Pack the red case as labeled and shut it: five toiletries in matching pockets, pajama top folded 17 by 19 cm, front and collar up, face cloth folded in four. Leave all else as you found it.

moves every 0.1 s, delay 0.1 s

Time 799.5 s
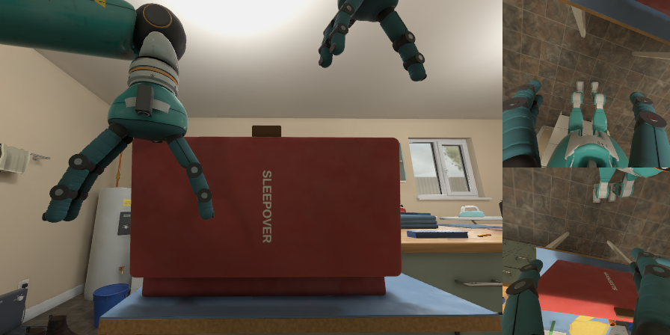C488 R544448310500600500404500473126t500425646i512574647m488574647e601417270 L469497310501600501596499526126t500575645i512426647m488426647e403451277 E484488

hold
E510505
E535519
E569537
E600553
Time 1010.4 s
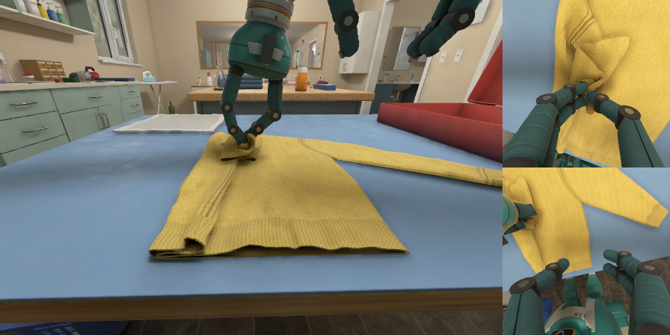C524 R534489308500600500598500482050t500466645i512533647m488533647e606438289 L499518331480598500597520517000t500508644i512493646m488493647e440457308 E500524

L505500498499499498500t500518501i500481501m500481500
L507501498500500498500t500516501i500484501m500483500
L508501498500500498500t500507501i500493501m500493501
L507500498500500497500t500501500m500498500
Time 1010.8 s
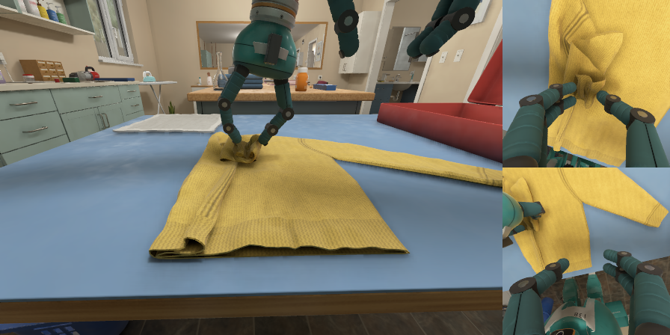C524 R534489308500600500598500482050t500466645i512533647m488533647e606438289 L502518331483598499597517517033t500526645i512475647m488475646e441458308 E500524

L505500499
L504500499500500498500i500501500m500501500
L504500499
hold
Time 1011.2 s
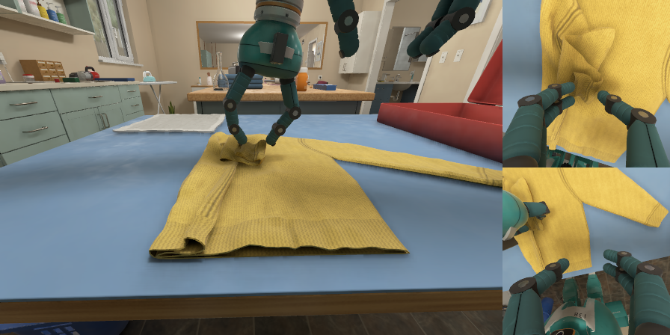C524 R534489308500600500598500482050t500466645i512533647m488533647e606438289 L504518330486599499597514517032t500525645i512476647m488476647e441458308 E500524

L501500500
hold
hold
R502500501500501500500 L500498500500500499500t500504500i500496500m500496500
R504501503500502500500 L500495499500501498500
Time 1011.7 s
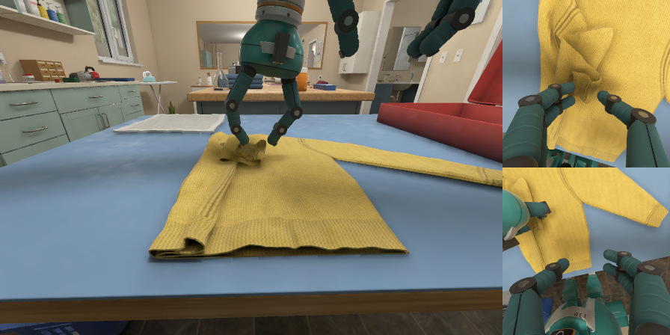C524 R534489308500600500598500482050t500466645i512533647m488533647e606438289 L504518330486599499598514517033t500526645i512476647m488476647e441458308 E500524

R506503506500503500500 L499489499500502496500
R509504508500505499500 L499484498500503494500
R513505511500507499500 L499479495500505492500
R515505514500508500500 L500477492500506492500
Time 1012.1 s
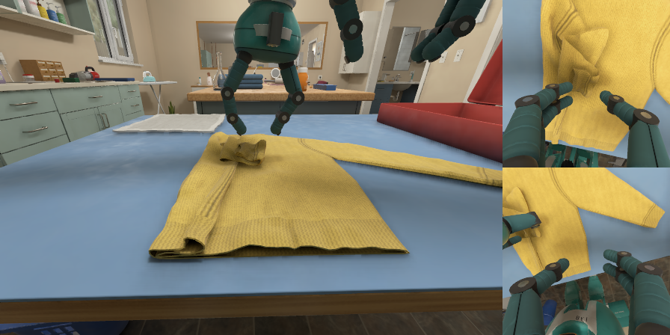C524 R538491312500600500597500475050t500466645i512533647m488533647e608439287 L504511329495600500599505512040t500529645i512472647m488472647e436456307 E500524

R517505515500508500500 L503480487500505494500
R517506515500508500500e508500493 L505485482500503497500
R517507515500509500500 L507488477500503499500e501489499
R517506515500509500500 L508490474499503500500e503489499
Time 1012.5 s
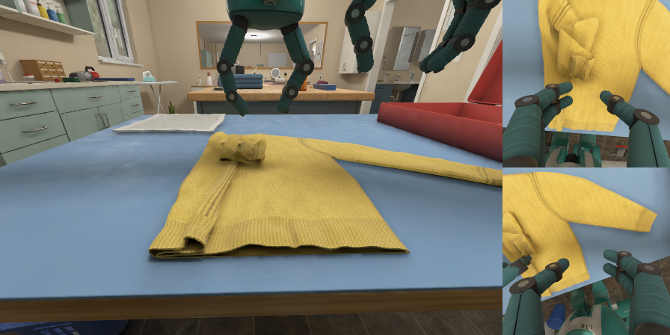C524 R545493319500600499593500462050t500466645i512533647m488533647e612440285 L506504321500600501600499506040t500529645i512472647m488472647e433452307 E500524

R517506515500509500500 L508491473499502500500e506494500
R517506515501509499500 L508493473500502500500e506496500
R517506515501509499500 L509494474500503500500
R516505515500509500500 L510495475500503500500
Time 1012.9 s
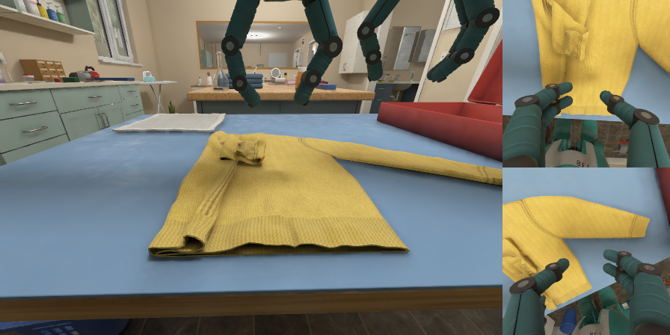C524 R552495324500600500588500452050t500466645i512533647m488533647e613441283 L509501311500600501600500503040t500529645i512472647m488472647e434450307 E500524

R516508514500508500500 L512500477499503501500
R516507514500508500500 L514503479
R514509513500508500500 L516509481500503500500
R511512511501507500500 L518513483500503500500
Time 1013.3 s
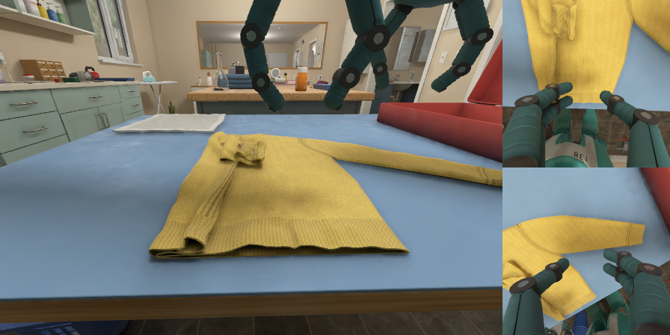C524 R559498331500600499581500441050t500466645i512533647m488533647e615443282 L515501301500600500600500499040t500529645i512472647m488472647e440449307 E500524

R509516509 L519515484500503501500
R508518507 L520515484500502501500
R505520505 L520515485500502501500
R503521505500500500500 L519515485500502500500
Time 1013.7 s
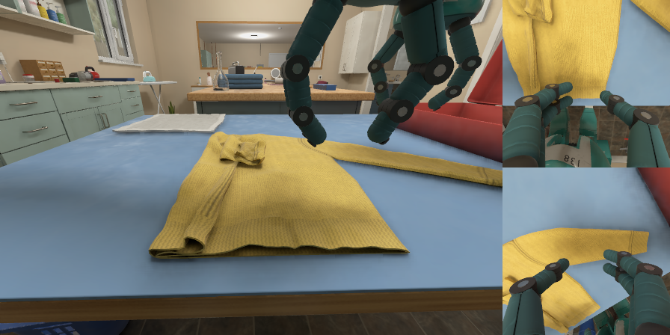C524 R563506335500600500578500437050t500466645i512533647m488533647e616447282 L524509293498600500600502495040t500529645i512472647m488472647e452453307 E500524

R502519504 L516513487500502500500
R502514503 L512510490500502500500
R502509502 L508506493
R500506501 L505504496500501500500
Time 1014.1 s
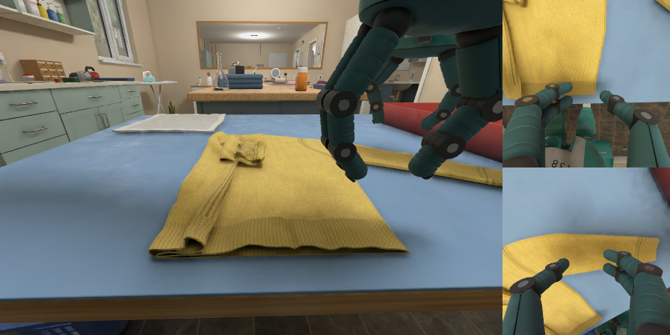C524 R564513336500600500578500437050t500466645i512533647m488533647e616449283 L529513289498600500600502492040t500529645i512472647m488472647e458455306 E500524

L502502498
R500501500
hold
hold
R500501500 L500501500
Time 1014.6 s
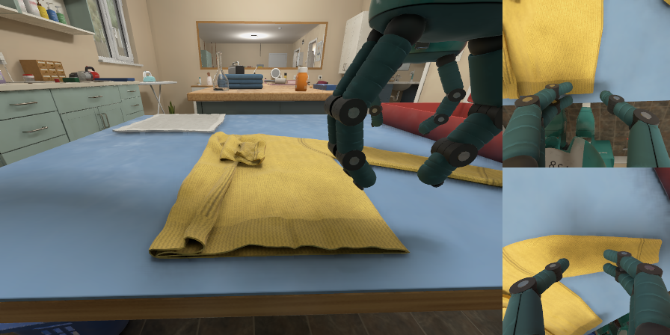C524 R564514336500600500578500437050t500466645i512533647m488533647e616450283 L530514288498600501600502491040t500529645i512472647m488472647e459455306 E500524

R500502500 L500502500
R500505500500500499500 L500505500
R500508500 L500507500
R500510500 L500510500
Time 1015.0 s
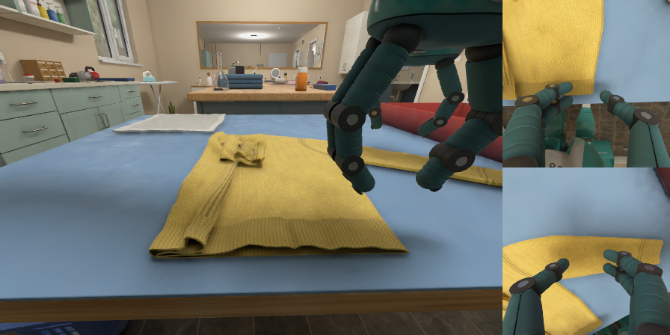C524 R564516336501600500578499437050t500466645i512533647m488533647e616451284 L530516288498600500600502491040t500529645i512472647m488472647e459456306 E500524

R500512500 L501512499
R500513501501500500500 L501513499499500500500
R500513501 L500513500
R500513500501500499500 L500513500
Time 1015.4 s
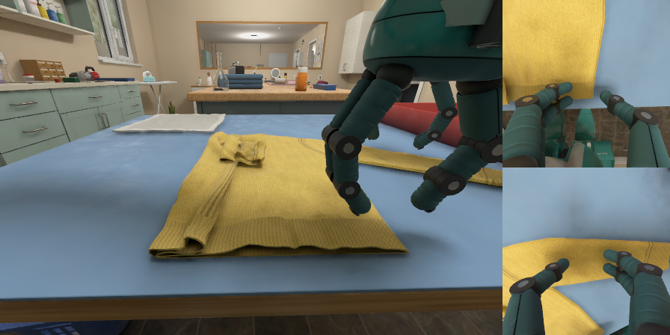C524 R564521336501600501578500437050t500466645i512533647m488533647e616453284 L531521288498600500600502491040t500529645i512472647m488472647e459460306 E500524

R500513500 L500513499
R500511501 L500511499
R500509501 L501508500
R500505500 L501506500
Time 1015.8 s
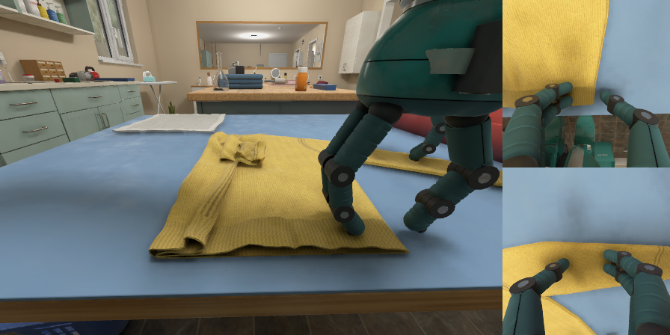C524 R564526337502600501578499437050t500466645i512533647m488533647e616455285 L531526288498600500600502491040t500529645i512472647m488472647e460462306 E500524

R500503500
L500502500
hold
L500501500
hold
Rm500499500
Rt500504500i500496500m500496500 Lt500496500i500504500m500504500
R499503501i500495500m500495500 L499501500i500505500m500505500
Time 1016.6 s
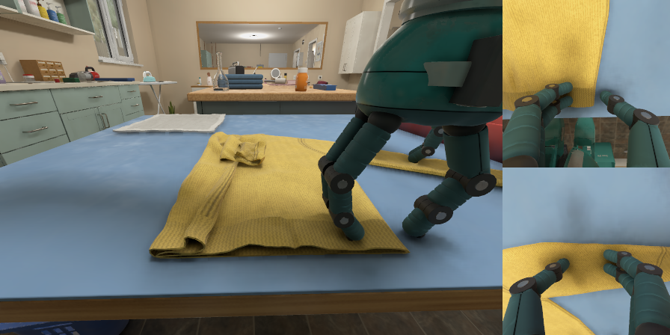C524 R564526337502600501578500437050t500466645i512533647m488533646e616455285 L531527288497600500600503491040t500529645i512472647m488472647e460463306 E500524

R498503502t500505500 L498500500t500495500i500505500
R498503502t500505500i500495500m500495500 Lt500496500i500505500m500505500
R498503502t500504500i500495500m500495500 L498500501t500496500i500505500m500505500
Rt500504500i500495500 Lt500496500i500505500m500505500
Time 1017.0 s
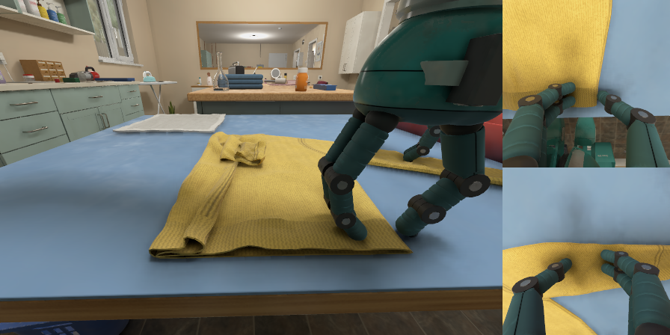C524 R563526338502600501578500437040t500471645i512528647m488529646e615455286 L530526288497600500600503491029t500524645i512477647m488478647e459463306 E500524

R498503501t500504500i500495500m500496500 L498501500t500496500i500505500m500505500
R498503502t500504500i500495500m500496500 L498501500t500496500i500505500m500505500
R498502502t500504500i500495500m500496500 L498500501t500496500i500505500m500505500
R498502502t500504500i500495500m500496500 L498500501t500496500i500505500m500505500
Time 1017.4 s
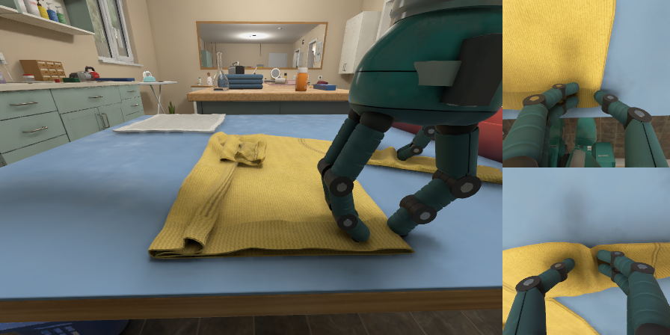C524 R562526338502600501578500437031t500476645i512522647m488525646e614456287 L529526288498600500600502491019t500519645i512483646m488483646e458463306 E500524

R498503502i500495500m500496500 L498501501t500496500i500505500m500505500
R498502502t500503501i500495500m500496501e496496503 L498501500t500496500i500505500m500505500
R498502502t500503501i500495500e496496503 L498500500t500496500i500505500m500505500
R498503502t500503501i500495500m500496501e498501502 Lt500496500i500505500m500505500
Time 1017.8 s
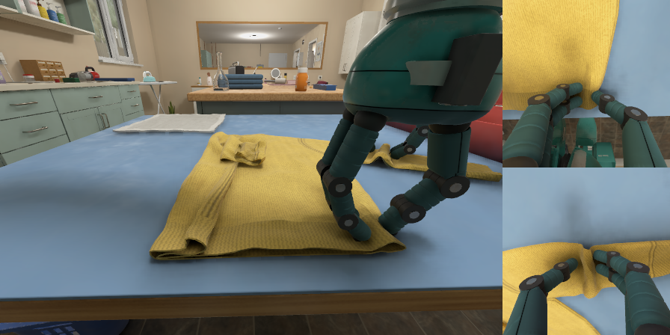C524 R561526339502600501578500437022t500480645i512517647m488521646e613455288 L528526288498600500600502491009t500515645i512488647m488488647e457463307 E500524

R498503502t500504500i500495500m500495500 L498501501t500496500i500505500m500505500
R498503502t500504500i500495500m500495500 Lt500496500i500505500m500505500
R498503502t500504500i500495500m500495500 L498501501t500496500i500505500m500505500
R498503502t500504501i500495500 L498501500t500495500i500505500m500505500
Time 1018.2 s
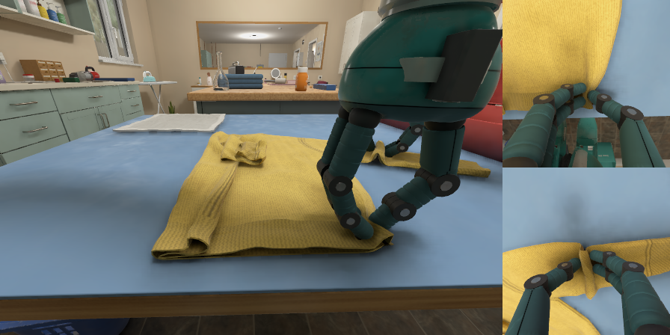C524 R560526340502600501578500437011t500485645i512512647m488515646e612455288 L527526288498600500600502491000t500510645i512493647m488493647e457463307 E500524

R498503501t500503501i500495500m500496501 L498501500t500495500i500505500m500505500
R499503501t500504501i500495500m500496501 Lt500494500i500505500m500505500
Rt500504500i500495500m500496500 Lt500494497i500504498m500505498
Rt500505500i500494500m500495500 Lt500485493i500511495m500512495
